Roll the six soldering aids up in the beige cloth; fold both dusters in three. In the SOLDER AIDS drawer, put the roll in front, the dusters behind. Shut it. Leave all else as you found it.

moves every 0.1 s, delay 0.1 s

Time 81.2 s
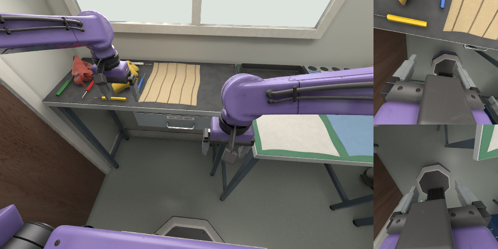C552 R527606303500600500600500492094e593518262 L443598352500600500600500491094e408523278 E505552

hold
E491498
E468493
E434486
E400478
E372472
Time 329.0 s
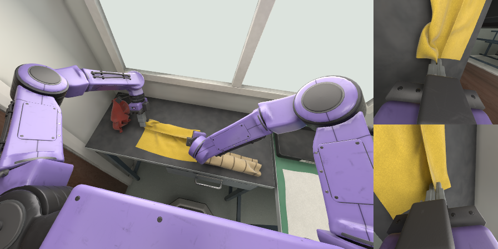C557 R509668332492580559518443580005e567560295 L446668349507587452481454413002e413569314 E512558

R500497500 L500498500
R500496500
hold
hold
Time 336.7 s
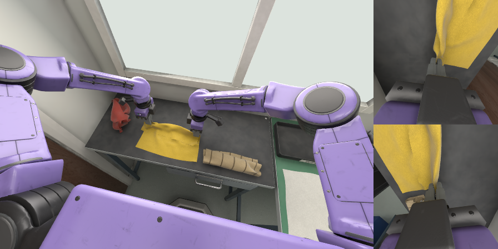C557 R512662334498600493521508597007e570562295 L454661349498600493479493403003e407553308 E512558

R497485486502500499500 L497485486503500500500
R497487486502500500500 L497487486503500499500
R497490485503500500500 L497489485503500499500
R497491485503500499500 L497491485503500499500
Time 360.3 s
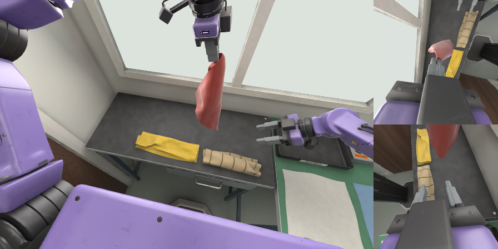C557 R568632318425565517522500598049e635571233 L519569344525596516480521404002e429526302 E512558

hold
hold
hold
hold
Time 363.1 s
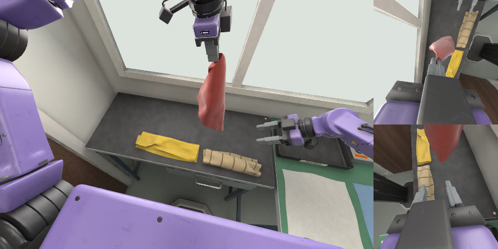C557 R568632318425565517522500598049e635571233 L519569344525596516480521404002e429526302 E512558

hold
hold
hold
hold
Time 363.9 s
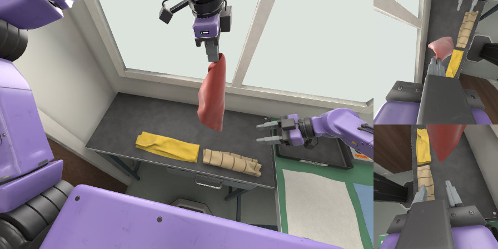C557 R568632318425565517522500598049e635571233 L519569344525596516480521404002e429526302 E512558

hold
hold
hold
hold
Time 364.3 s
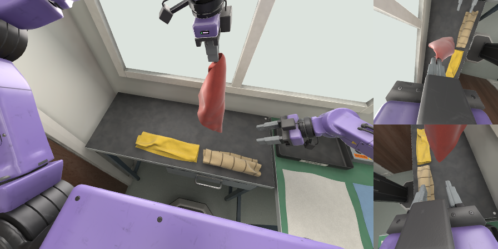C557 R568632318425565517522500598049e635571233 L519569344525596516480521404002e429526302 E512558

hold
hold
L500499500500501500500
R498497502501501502500 L500499500501507501500
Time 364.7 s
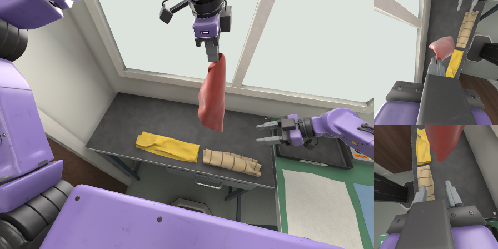C557 R568632318425565517522500598049e635571233 L519569344525596516480521404002e429526302 E512558

R496495504501502503500 L500500500502514503500
R494493506502502504500 L500500499503520504500
R494492507502503504500 L500500499504523504500
R493492507502503504500 L500500499504524504500
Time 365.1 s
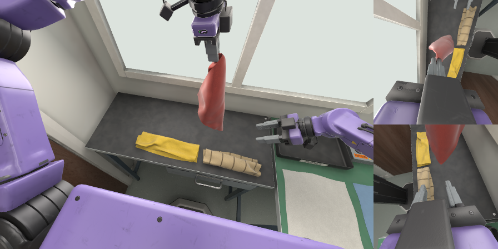C557 R566630319424562519524500597049e635571233 L519569344524596514466522409002e430528303 E512558

R493492507502503504500 L500500499505524504500
R493492507501503504500 L500500499505523504500
R493492507501503505497 L500500499505523504500e502509507
R494492507501503505500 L500500499504523504500
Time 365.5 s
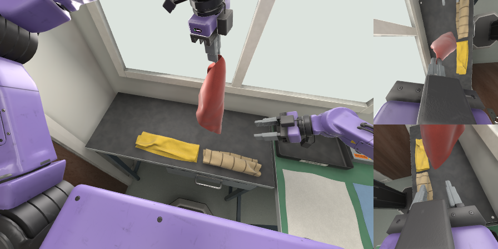C557 R564628322422558522527499596049e635571234 L519569344524596513442525422002e430530305 E512558

R494492507502503505500 L500500499504523504500
R493492508502503504500 L500500499504523504500
R493492508502503504500 L500500499504524504500
R493492507502503504500 L500500499504524504500
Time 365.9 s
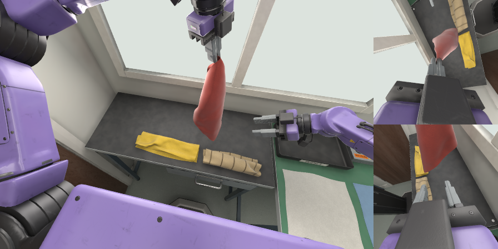C557 R562625324420553526531499595046e635571234 L519569343522597511422525443002e431532307 E512558

R494492507502503505500 L500500499504524504500
R494492507502503505500 L500500499504523504500
R493492507502503505497 L500500499504523504500e504508506
R493492507502503504497 L500500499504523504500
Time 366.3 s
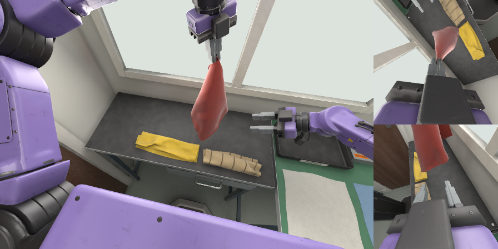C557 R560623326418549530533499594046e635572235 L519569343521597510410523463002e432534308 E512558

R493492507502503504500 L500500500504523504500
R493492508502503504500 L499500500505523504500
R494492508501503505500 L499500500505523504500
R494492507502503505500 L500500499505523505500
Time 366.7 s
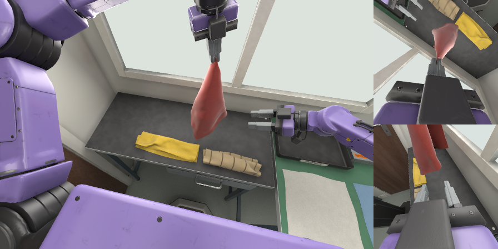C557 R558620329417545533536498593043e634572236 L519569343519598510403520488002e433536309 E512558

R494492507501503505500 L500500499504524505500e505508505
R493492507502503504500 L500500499504524505500
R493492507502503504500 L500500499504524504500
R493491507502503504500 L500500500504523504500
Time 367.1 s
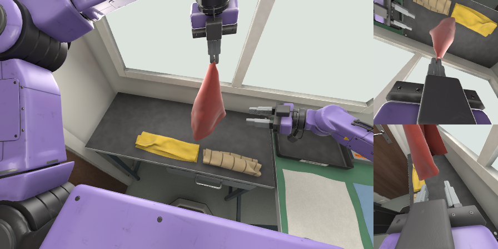C557 R556618331416540537539499592043e634572237 L519569343516598510402515514002e434538311 E512558

R494491507502503505497 L499500500504523504500
R494491507502503505500 L500499499504523504500
R494492507502503505500 L500500499504523504500
R494492507502503504500 L500500499504523504500
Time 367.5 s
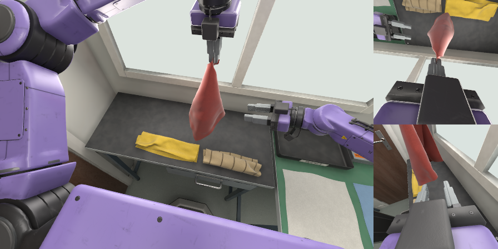C557 R554615333415535540542499591040e634573238 L519569343514598510409509539002e435540312 E512558

R494493507501503504500 L500500500504522504500e503508504
R496495505 L500499500503516503500
R497497503
L500500500
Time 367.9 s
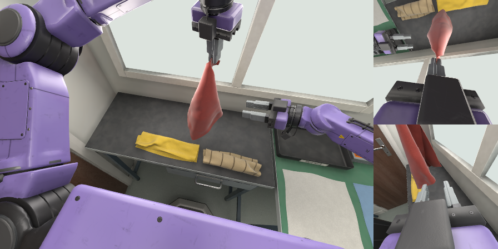C557 R552613335415531543545500589040e634573239 L519569343513599511419504559002e436541313 E512558

L500500500500501500500
hold
hold
hold
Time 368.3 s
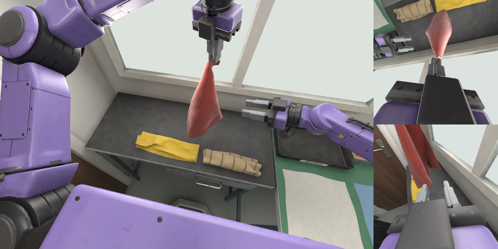C557 R552613335415531543545500589040e634573239 L519569343513599511420504560002e436542313 E512558

hold
hold
hold
hold
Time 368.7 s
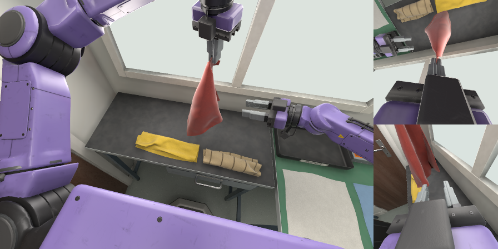C557 R552613335415531543545500589040e634573239 L519569343513599511420504560002e436542313 E512558

hold
hold
hold
hold
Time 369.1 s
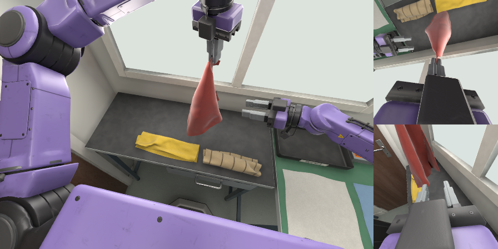C557 R552613335415531543545500589040e634573239 L519569343513599511420504560002e436542313 E512558

hold
hold
hold
hold
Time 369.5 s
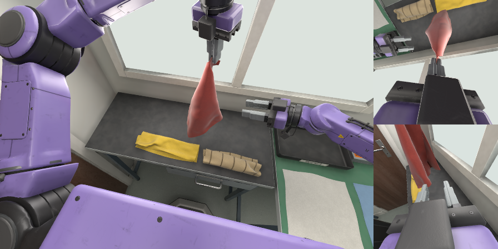C557 R552613335415531543545500589040e634573239 L519569343513599511420504560002e436542313 E512558

hold
hold
hold
hold
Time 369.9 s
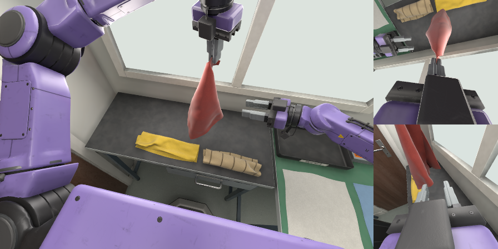C557 R552613335415531543545500589040e634573239 L519569343513599511420504560002e436542313 E512558

hold
hold
R493501507500497500500
R486502514500493500497
R480504521501489500500
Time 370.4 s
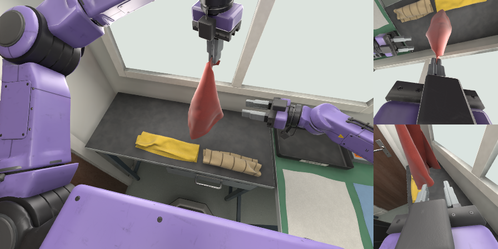C557 R551613336415531542544500590039e633573242 L519569343513599511420504560002e436542313 E512558

R477504524500488500500
R477505524500488500500
R477504523500488500496
R478504523500489500500
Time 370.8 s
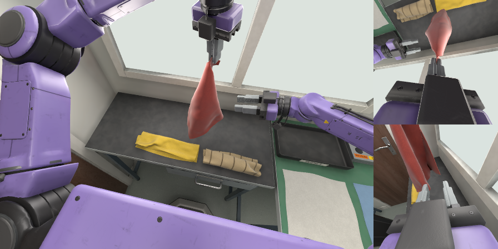C557 R544614343410531530532500595033e628573256 L519569343513599511420504560002e436542313 E512558

R478504522501489500500
R478505520500491500500
R478506516500493500500
R479505511
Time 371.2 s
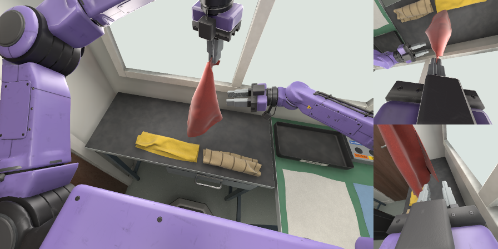C557 R537616350407531519520500598033e621575267 L519569343513599511420504560002e436542313 E512558

R481505507
R482506504
R482506502
R483506502
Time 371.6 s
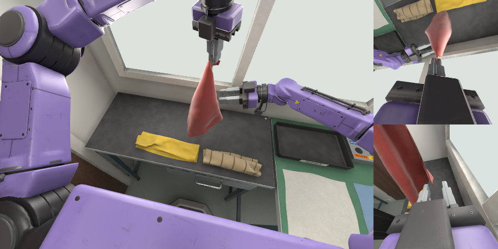C557 R531617353406531517518500598033e617576271 L519569343513599511420504560002e436542313 E512558

R483505502
R484505502
R485504502
R489503501
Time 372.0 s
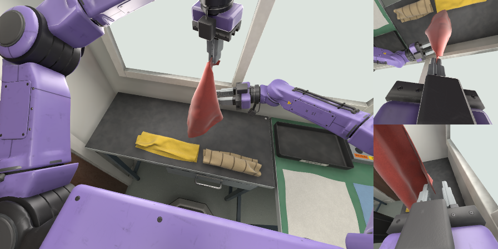C557 R526619353406531517518500598033e615577274 L519569343513599511420504560002e436542313 E512558

hold
hold
R499501499500500500489
hold
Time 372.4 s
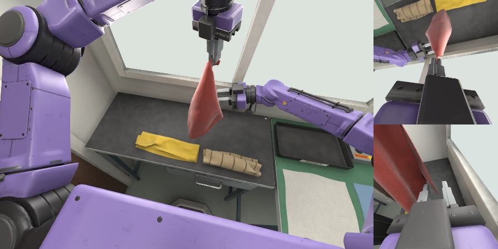C557 R524620353406531517518500598032e615577274 L519569343513599511420504560002e436542313 E512558

hold
hold
R500499500500500500491
hold
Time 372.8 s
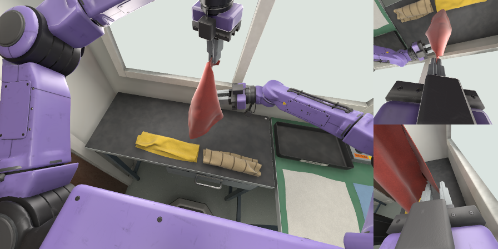C557 R524620353406531517518500598013e615577274 L519569343513599511420504560002e436542313 E512558

R500499500500500500494
R500500500500500500494
R500500500500500500495
hold
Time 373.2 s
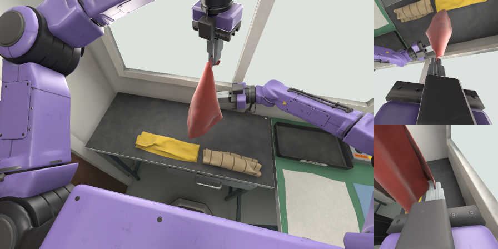C557 R524620353406531517518500598002e615577274 L519569343513599511420504560002e436542313 E512558

hold
hold
hold
hold
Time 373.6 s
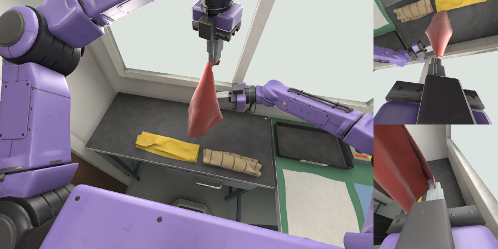C557 R524620353406531517518500598002e615577274 L519569343513599511420504560002e436542313 E512558

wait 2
R509492496500500497500 L499504500
R518484493500501495500 L497508499499501500500
R527476490500501492500 L496511499498501501500
R529474488499501491500 L496512499
R530473488499501491500 L497512499498501501500
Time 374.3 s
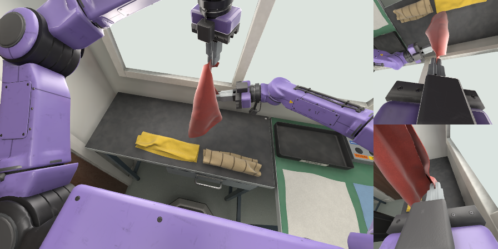C557 R529615351408536518519499598002e619571270 L518571343513599510420504560002e435543313 E512558

R530474488499501491500e514477478 L497513500498501500500
R530473488499501491500 L497512500497501500500
R530473488499501491500 L497512499
R529472488500501491500 L498512499497500501500
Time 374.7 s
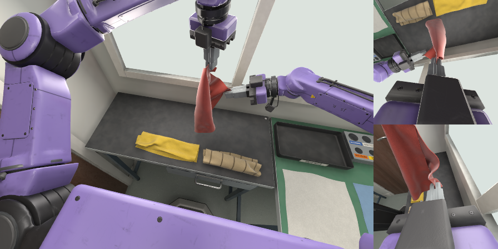C557 R539607348413545519520498598002e623563263 L518575343512599507421505561002e434545314 E512558

R528472488499501491500 L499513498
R525470488499501490500 L501518498
R523468488499500490500 L504523497e499514505
R520466489499500489500 L506528497
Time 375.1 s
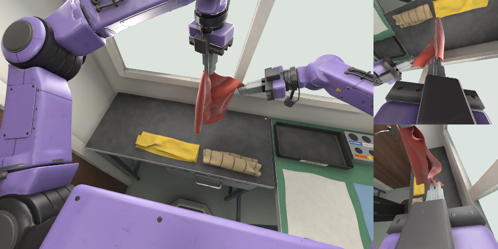C557 R547598344418553520522496598002e626557256 L517580342511599505421506561002e434547315 E512558

R518464490499500489500 L508529496
R517464490499500489500 L509530496
R516463489499500490500 L510530495
R517464489499500490500 L510530495
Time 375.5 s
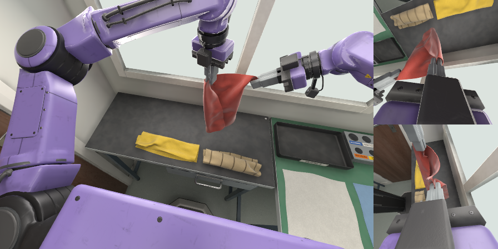C557 R553587341425563520521494598002e626550251 L520589341511599505421506560002e435552317 E512558

R517463489499500490500 L510529495e505517505
R517463490499501490500 L510529495
R516465490499501490500 L510528495
R512474493 L506521497
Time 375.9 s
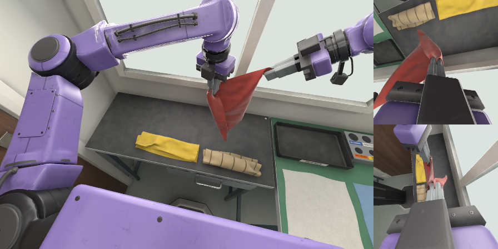C557 R559575337432571520521493597002e624544248 L523598339512599505421506561002e436557319 E512558

hold
R504493499500500499500 L499506500
R503495500 L498504501
hold
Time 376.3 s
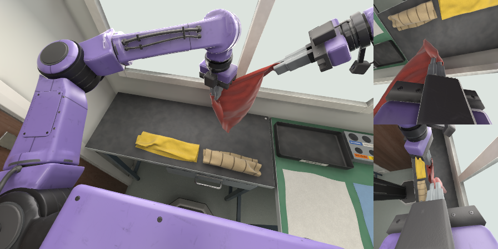C557 R560571336436575519521493598002e624542247 L525602339512599505421506561002e437558319 E512558

hold
hold
hold
hold
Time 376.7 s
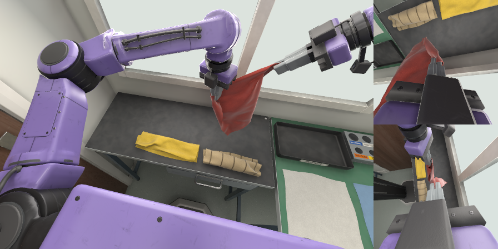C557 R561571336436575519521493598002e624542247 L525602339512599505421506561002e437558319 E512558

hold
L500501501499499501500
L503498500
L505495499
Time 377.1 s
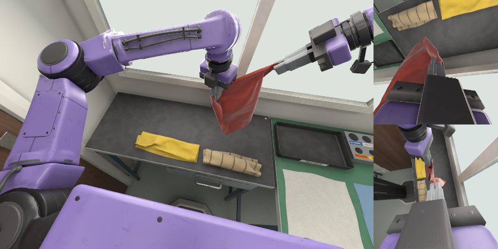C557 R561571336436575519521493598002e624542247 L526602338512599505421507561002e438558319 E512558

L506493499499498502512
L506492499
L506491499499499501500
hold
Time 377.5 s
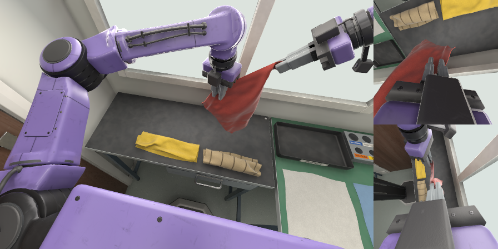C557 R561570336436574520521492597002e624542247 L528600338511599504420506560014e441556318 E512558

L503496499
hold
L500497500
L497488501
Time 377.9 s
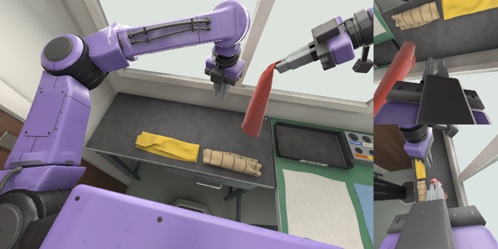C557 R561570336436574520521493597002e624542247 L529598338511599504420506560014e442555318 E512558

L494478501
L491472502499498500500e494487496
L488473503499495501503e495487496
L488482503497489502500
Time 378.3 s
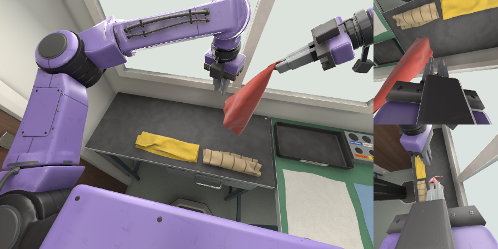C557 R561570336436574520521493597002e624542247 L527592339511599504420507559015e440552317 E512558

L488490503495483503503
L488498503493479503500
L488502503493477503500
L488504503493477503500
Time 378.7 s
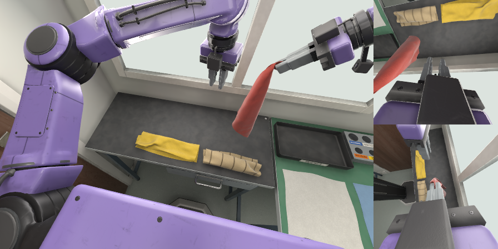C557 R561570336436574520521493597002e624542247 L523589339508600500410507544020e439548316 E512558

L487504503493476504504
L487504503492476504500
L488504502492476504503e497496498
L488504502493477504500e497497499
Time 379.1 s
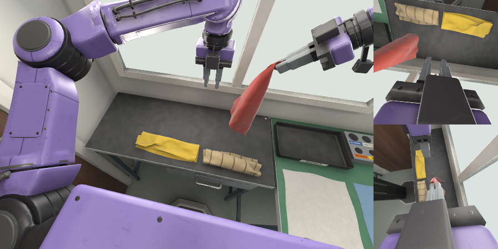C557 R561570336436574520521493597002e624542247 L519590340505600494402506518027e438546315 E512558

L489505502493477504500
L490506502493477504500
L491507502493476503504
L493507501492477501500
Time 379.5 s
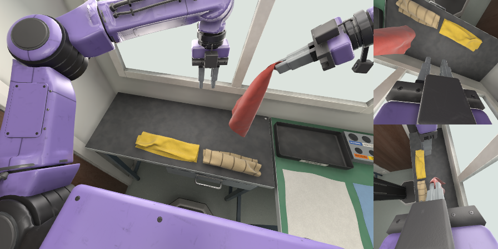C557 R561570336436574520521493597002e624542247 L516592341503599487400502492031e437545315 E512558

L494508501491478498500
L496510500490479495500
L498512500490479493500
L500514499490479492500e481515503
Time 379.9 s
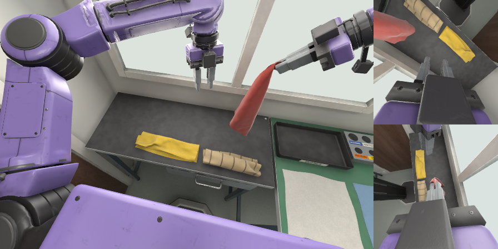C557 R561570336436574520521493597002e624542247 L514595341511597477406503465031e433546315 E512558

L501514499491478492503
L502514499491479491500
L503514500491479491500
L503515500490479491500
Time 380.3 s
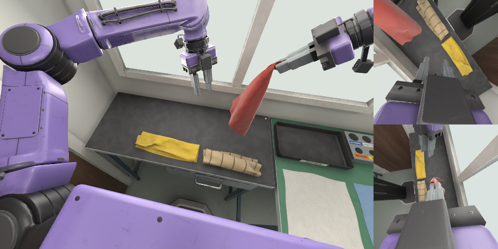C557 R561570336436574520521493597002e624542247 L514599341524593473416506446034e427550315 E512558

L503515500490479491503
L503514500490478491500
L502514500490479491500
L502514501490479491500
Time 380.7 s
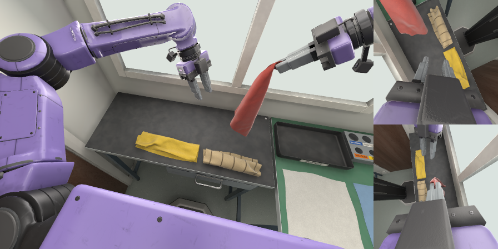C557 R561570336436574520521493597002e624542247 L515604341540587471431507428037e420555315 E512558

L502514501490479491500e476519496
L502514501490479491500e478518496
L503513501491478491503
L502513501491479491500
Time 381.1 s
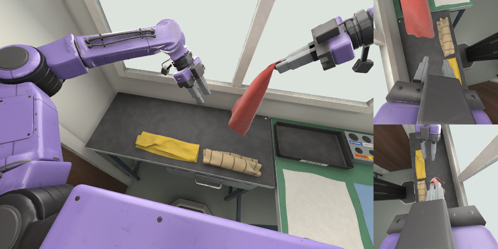C557 R561570336436574520521493597002e624542247 L516608341555579472451504413038e413560313 E512558

L502513501491480491500
L501510501493485493500
hold
hold
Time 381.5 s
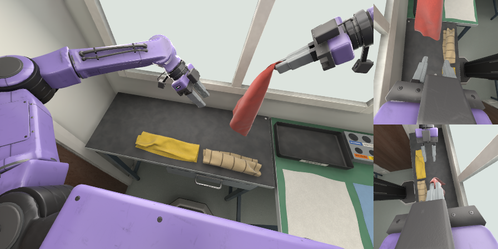C557 R561570336436574520521493597002e624542247 L517612342567571479471499404040e408563311 E512558

hold
hold
hold
hold
